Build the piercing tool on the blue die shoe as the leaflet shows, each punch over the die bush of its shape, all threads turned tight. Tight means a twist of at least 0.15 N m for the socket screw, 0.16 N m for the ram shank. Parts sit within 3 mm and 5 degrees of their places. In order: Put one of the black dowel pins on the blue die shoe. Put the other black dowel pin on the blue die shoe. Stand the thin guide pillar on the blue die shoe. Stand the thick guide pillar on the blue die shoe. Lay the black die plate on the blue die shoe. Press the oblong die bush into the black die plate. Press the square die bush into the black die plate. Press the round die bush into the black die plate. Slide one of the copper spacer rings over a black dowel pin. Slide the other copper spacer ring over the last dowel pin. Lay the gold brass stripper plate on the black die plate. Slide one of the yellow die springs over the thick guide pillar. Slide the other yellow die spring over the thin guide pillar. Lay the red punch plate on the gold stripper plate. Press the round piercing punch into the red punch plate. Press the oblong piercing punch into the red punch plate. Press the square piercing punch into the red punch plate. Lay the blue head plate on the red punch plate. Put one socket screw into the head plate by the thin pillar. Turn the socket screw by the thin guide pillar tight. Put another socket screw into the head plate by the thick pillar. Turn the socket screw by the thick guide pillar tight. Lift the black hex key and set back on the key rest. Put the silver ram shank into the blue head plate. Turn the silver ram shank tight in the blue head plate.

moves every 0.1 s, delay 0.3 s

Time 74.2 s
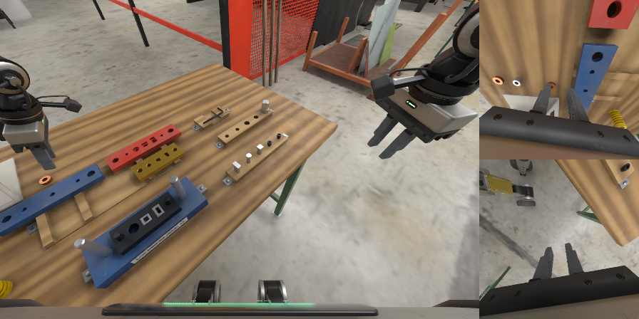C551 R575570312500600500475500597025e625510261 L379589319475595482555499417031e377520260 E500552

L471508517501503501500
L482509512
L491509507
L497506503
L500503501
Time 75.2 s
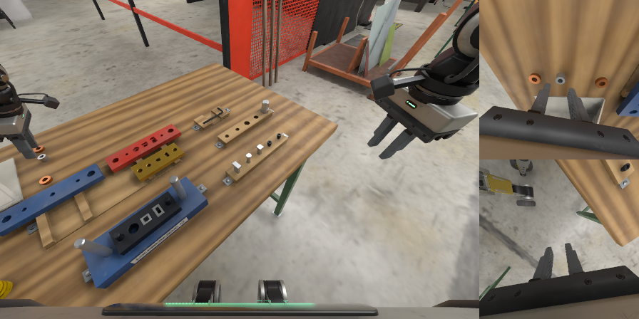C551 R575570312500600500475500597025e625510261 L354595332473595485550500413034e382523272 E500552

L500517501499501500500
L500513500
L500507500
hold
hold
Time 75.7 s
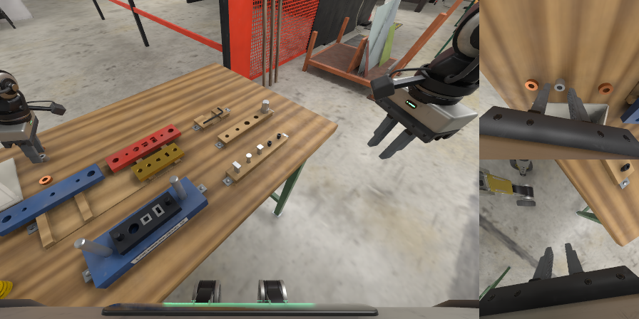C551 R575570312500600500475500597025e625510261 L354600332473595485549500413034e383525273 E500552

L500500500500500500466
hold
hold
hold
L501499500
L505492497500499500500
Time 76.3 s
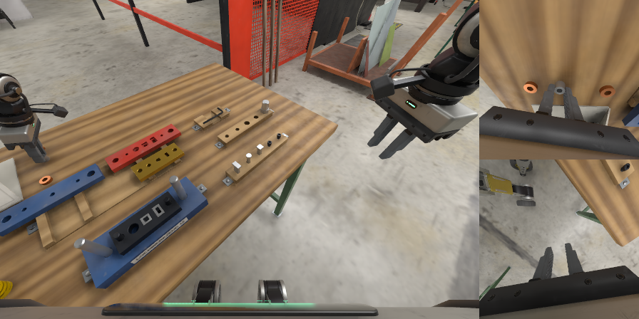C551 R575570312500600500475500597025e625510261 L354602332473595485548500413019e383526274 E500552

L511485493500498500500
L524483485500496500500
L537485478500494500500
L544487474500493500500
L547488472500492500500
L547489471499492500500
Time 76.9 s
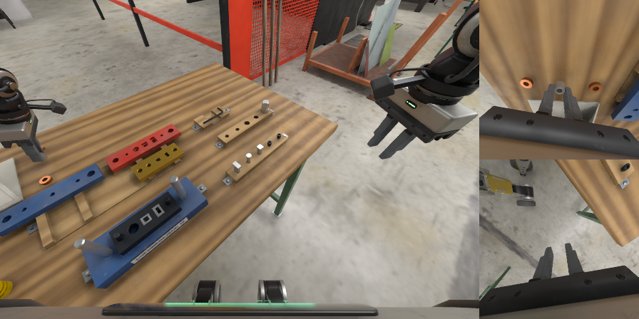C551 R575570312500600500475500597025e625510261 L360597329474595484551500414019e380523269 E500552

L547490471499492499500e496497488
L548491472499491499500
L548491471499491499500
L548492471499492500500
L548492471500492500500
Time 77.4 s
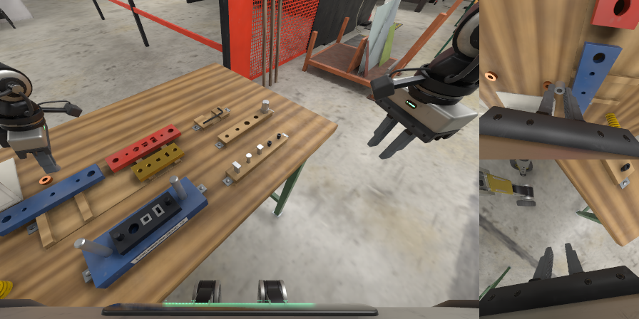C551 R575570312500600500475500597025e625510261 L384591314475595481562501422019e376522258 E500552

L548493471500492499500
L548493471499492499500e505493511
L549494472499492499500
L549494472499492500500
L548495471499492499500
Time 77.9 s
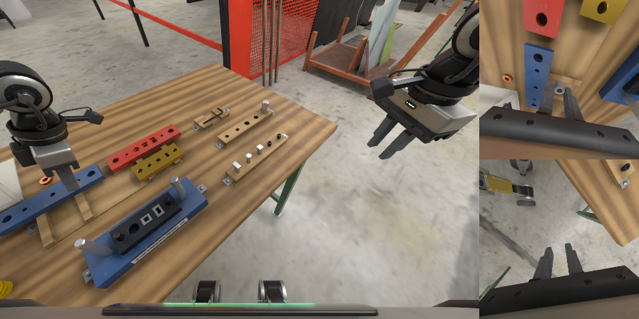C551 R575570312500600500475500597025e625510261 L409586299478595478573501432019e375522256 E500552

L547496472499492499500
L543499475499492499500
L536501479500494499500e517490526
L525504485500496499500e515493520
L515507491499497500500e508500514
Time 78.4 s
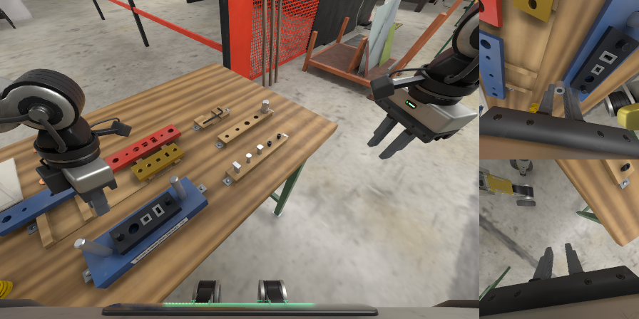C551 R575570312500600500475500597025e625510261 L434583284482595475582501443019e381517268 E500552

L507506496e505503508
L502504499
hold
L500501500
hold
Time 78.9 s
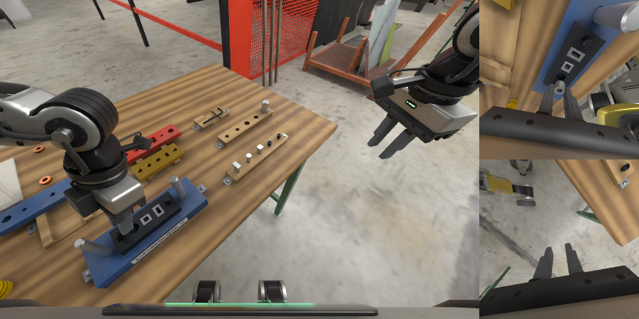C551 R575570312500600500475500597025e625510261 L446585277484595473586500449019e387515277 E500552

hold
hold
L501506501501500499500
L501512502
L500512502
L500509501
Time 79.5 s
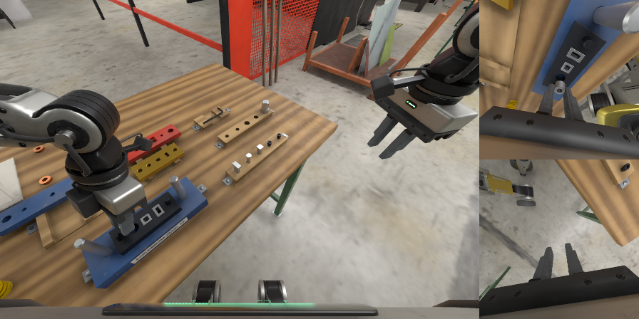C551 R575570312500600500475500597025e625510261 L446586277484595473586500449019e387515277 E500552

L500508500
L500507500
L500504500
hold
L500500500
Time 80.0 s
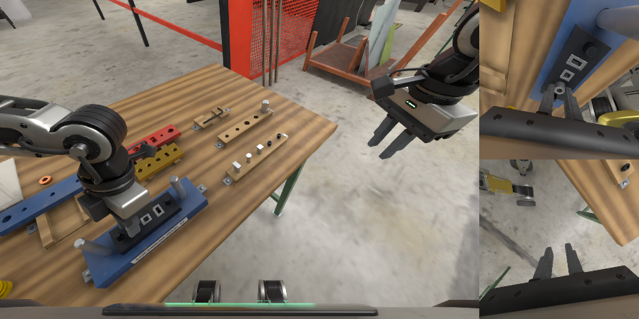C551 R575570312500600500475500597025e625510261 L446592278485595474586500449019e387518278 E500552

hold
L500500500500500500510
L500500500500500500507
hold
hold
L500499500
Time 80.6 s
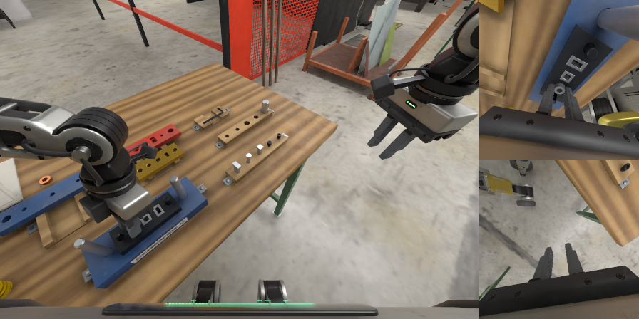C551 R575570312500600500475500597025e625510261 L446592278485595474586500449029e387519279 E500552

L500490500
L497482502
L482483509501502500500
L466489516501503499504
L456495520502504499500
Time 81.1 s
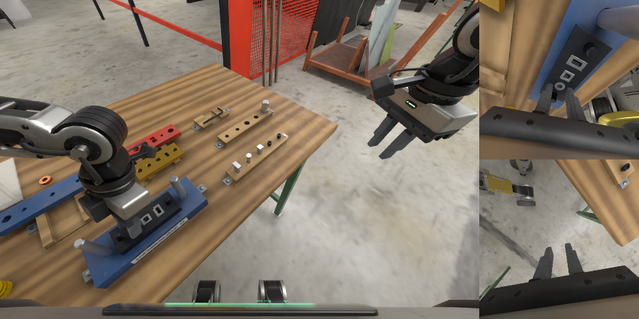C551 R575570312500600500475500597025e625510261 L446591278485595474586500449026e387518278 E500552

L453498521502505499500
L452501521502505499500
L452502522502505499503
L452503522502505499500
L452504523502504499500
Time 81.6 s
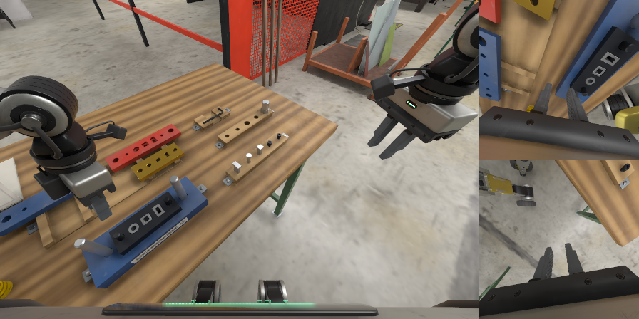C551 R575570312500600500475500597025e625510261 L429585286485596477583499444030e377520261 E500552

L452505522502504500500
L452506522503505500504
L453506523503505499500
L453506523502505499500
L454507522502505499500
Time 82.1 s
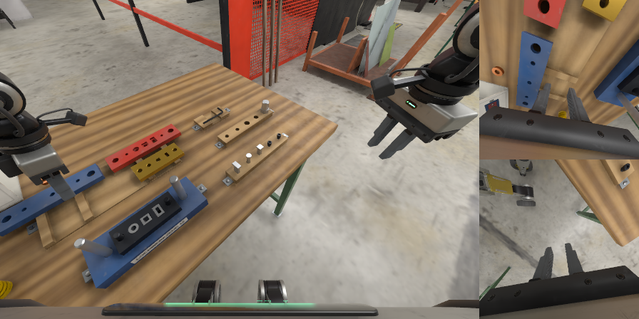C551 R575570312500600500475500597025e625510261 L403587297486597481578499437033e373525247 E500552

L455509521502505499503e502497506
L461510519502504499500e503496509
L468510516502503500500e503496509
L479510511502502500500
L489509507
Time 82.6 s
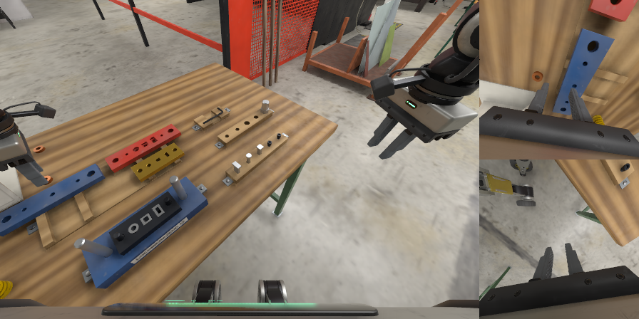C552 R575570312500600500475500597025e625510261 L379591308488598486572499431040e373526246 E500552

L495508503
L499505501
hold
hold
hold
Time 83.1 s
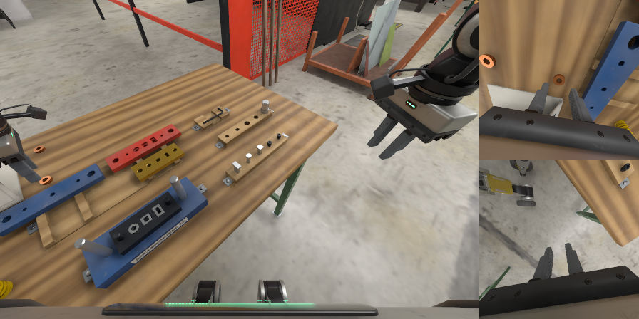C551 R575570312500600500475500597025e625510261 L368596313488599488570500429040e374525250 E500552

L499510500
L499518500
L499520500
L499515500500501501500
L500508500
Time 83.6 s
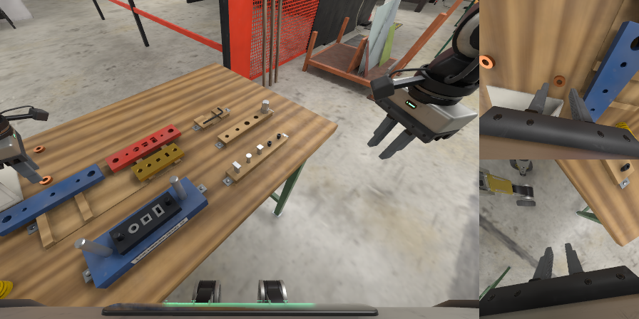C551 R575570312500600500475500597025e625510261 L368598314488599489570500429040e374525250 E500552

L500503500500500500500
hold
L500500500500500500460
hold
hold
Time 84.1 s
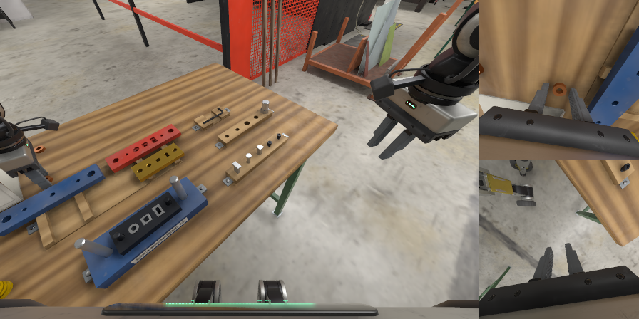C551 R575570312500600500475500597025e625510261 L368604314487598488570500428040e374526252 E500552

hold
L500498500
L500489500
L502480500
L513477497
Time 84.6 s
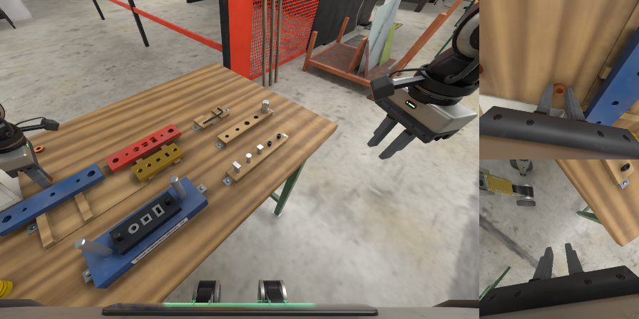C551 R575570312500600500475500597025e625510261 L368604313487598488570500428023e374526252 E500552

L525478494
L538481491
L546484489
L550487488
L551489489
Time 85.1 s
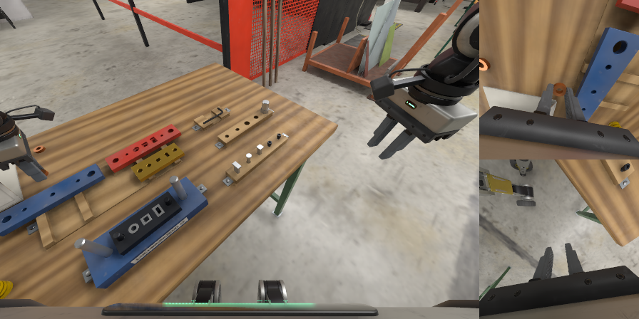C551 R575570312500600500475500597025e625510261 L375594312487599489569501428023e373525249 E500552

L552490489
L552490488e504491514
L551491488e505488518
L551491488
L552492488
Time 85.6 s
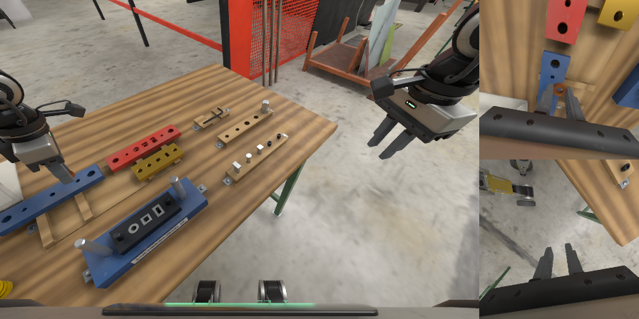C551 R575570312500600500475500597025e625510261 L400588307487598489569501428023e374524250 E500552

L552492488
L552493488
L552494488e521484537
L552495489e527484540
L550496489e530486539
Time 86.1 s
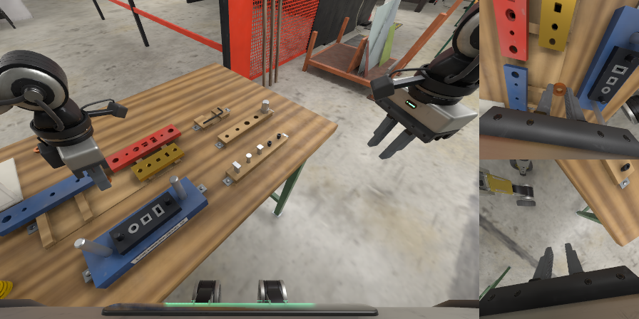C551 R575570312500600500475500597025e625510261 L430583300487598488570501428023e378518263 E500552

L544498490e530490534
L537500492e528493528
L526504495e520497520
L515507497
L506506499
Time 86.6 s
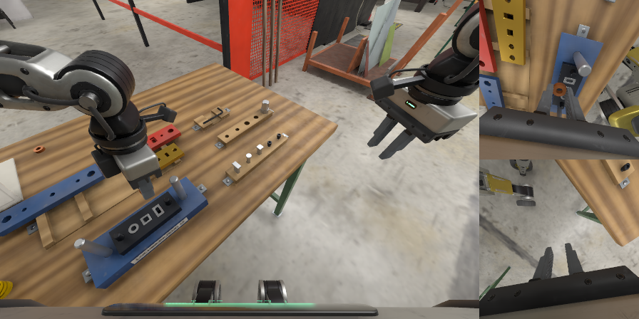C551 R575570312500600500475500597025e625510261 L455581294487598488569501428023e392511283 E500552

L502504500
hold
hold
L499500500
hold
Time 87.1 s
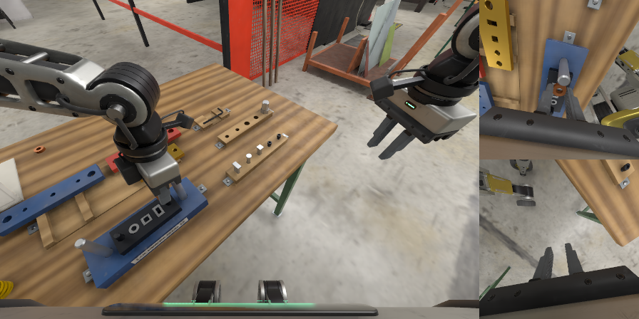C551 R575570312500600500475500597025e625510261 L461584293487598488570500428023e399511289 E500552

hold
hold
L500507500
L500514500
L500514500
L500510500
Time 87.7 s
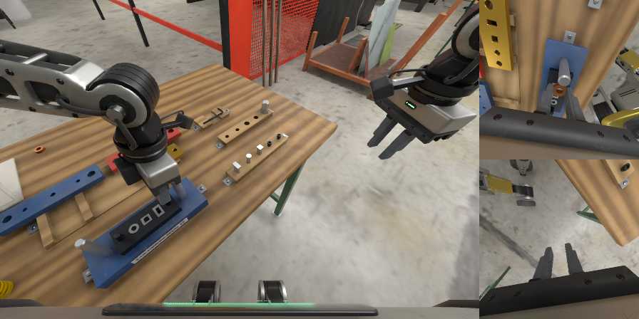C551 R575570312500600500475500597025e625510261 L461584293487599488570500428023e399511289 E500552

L500508500
L500509500
L500509500
L500508500
L500505500
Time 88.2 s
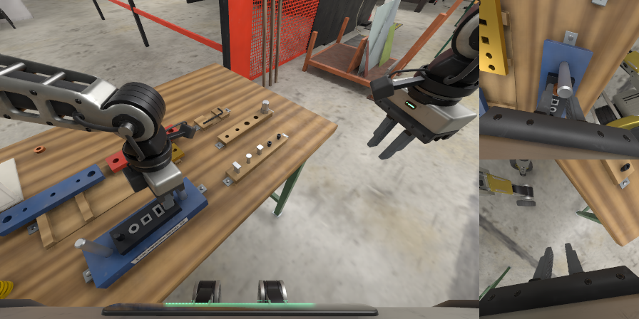C551 R575570312500600500475500597025e625510261 L461590293487598488570500428023e399514291 E500552

hold
hold
L500500500500500500510
L500500500500500500509
hold
hold
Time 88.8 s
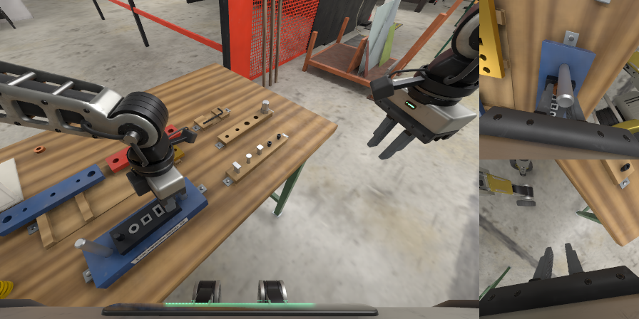C551 R575570312500600500475500597025e625510261 L461593293487598488570500428023e400516291 E500552

L500499500
L499489500
L496479501
L482475508499503501500
L465477515498507502500
L454480519497509502500
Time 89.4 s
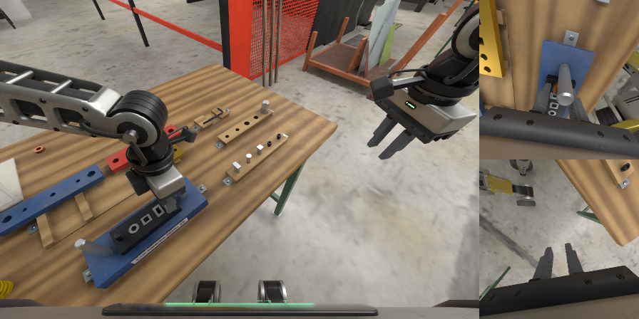C552 R575570312500600500475500597025e625510261 L461591293487598488570500428032e399515291 E500552

L451483520498509503503e475497469
L450485520498510503500
L450485521498510503500
L449486521498510504500
L449486522498510504500
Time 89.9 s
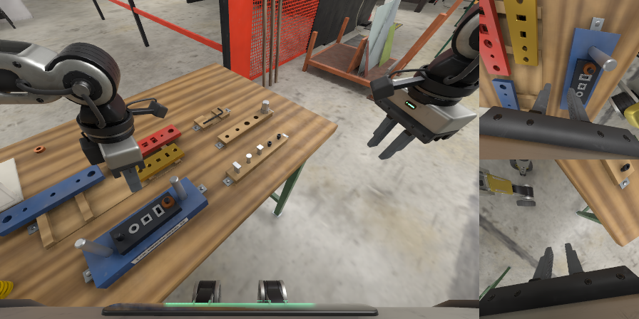C551 R575570312500600500475500597025e625510261 L443580300483598487561500421034e388512277 E500552

L449486522499509504500
L449486522499509504500
L449487522499510504500e496498490
L449487523499510504503
L449487523499510504500
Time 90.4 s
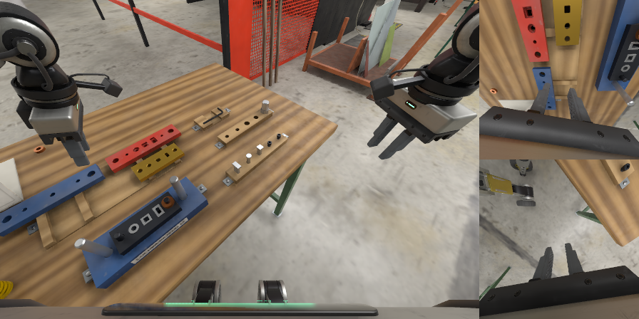C551 R575570312500600500475500597025e625510261 L416572311476596487546499411035e380514265 E500552

L449488522499510505500
L448488523500510505500
L448488523500510504500
L449489523500510504500
L449490524500510505500
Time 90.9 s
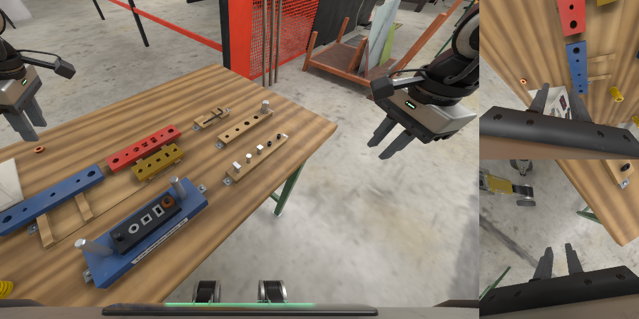C551 R575570312500600500475500597025e625510261 L389565322468594490529499404038e378514261 E500552

L449490524500510505500e507493511
L450491524500510505500
L455492522501509504500
L462496518501508504500
L474500513501506503500
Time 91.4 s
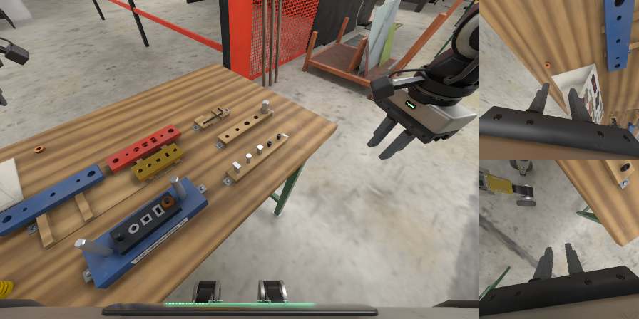C551 R575570312500600500475500597025e625510261 L361559334461592495512499401038e380513265 E500552

L485504509500504502500
L493505505
L498504503
L500502501501500501500
hold
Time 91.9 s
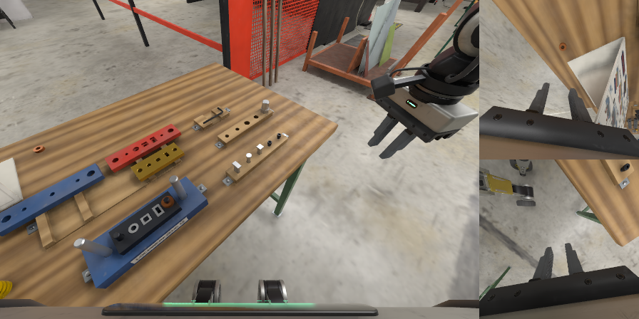C551 R575569312500600500475500597025e625510261 L344558341457590500499499400038e384512271 E500552

hold
hold
L500510500
L500521500
L499530500
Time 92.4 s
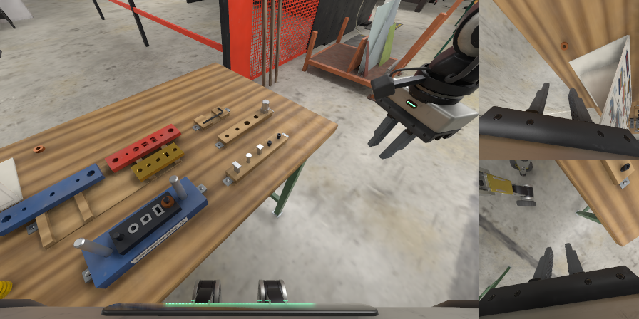C551 R575569312500600500475500597025e625510261 L343559342456590500499500400038e383513271 E500552

L499532501
L500533501
L500533500
L500533500
L499533500
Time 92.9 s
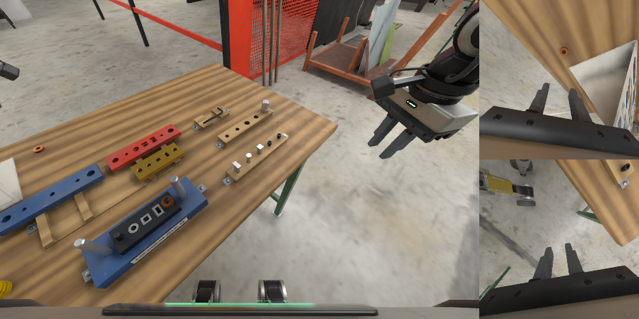C551 R575569312500600500475500597025e625510261 L343568342456590500499500400038e383516272 E500552

L499533501
L499533501
L500532500
L500531500
L500525500
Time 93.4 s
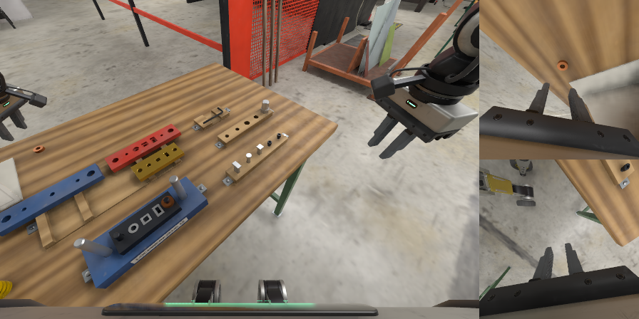C551 R575569312500600500475500597025e625510261 L343588342456590500499500400038e383523274 E500552

L500517500
L500508500
hold
hold
L500500500500500500462
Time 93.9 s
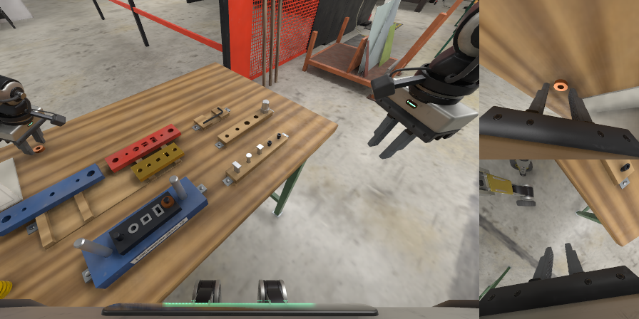C552 R575569312500600500475500597025e625510261 L342602342456590500499500400038e385529277 E500552

hold
hold
hold
L500498500e500497501
L500490500e499492499
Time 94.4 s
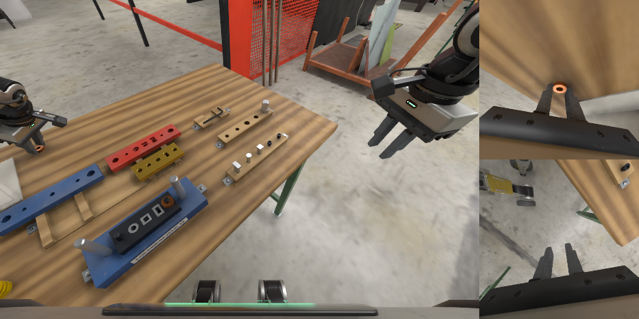C551 R575569312500600500475500597025e625510261 L342603342456590501499500400024e385529277 E500552

L500480500
L500472500
L500468500
L501466500
L500466500
L500467500
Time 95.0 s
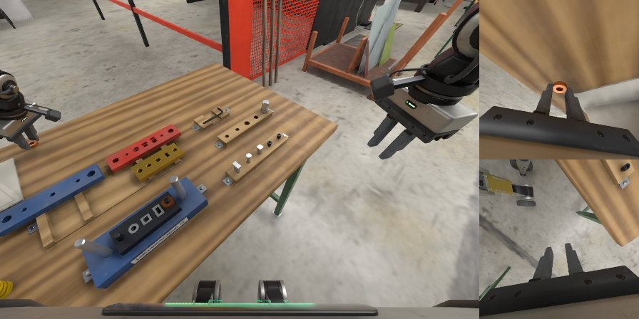C551 R575570312500600500475500597025e625510261 L342596342456590501499500400024e384525275 E500552

L500467500
L500467500
L500467500
L500467500
L502468499
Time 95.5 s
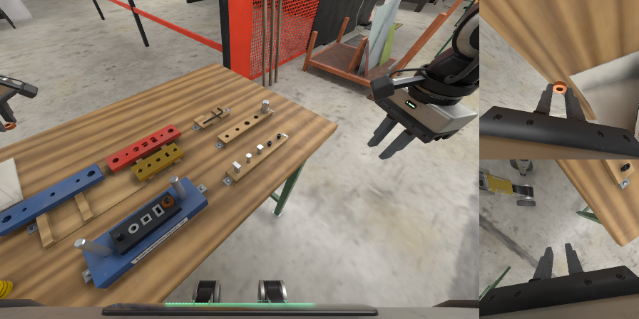C551 R575570312500600500475500597025e625510261 L343578342456590501499500400024e383519272 E500552

L511475492500498500500
L523484484500495500500
L533493475500492500500
L541500470500490500500e489500477
L545505468499489499500e491502479
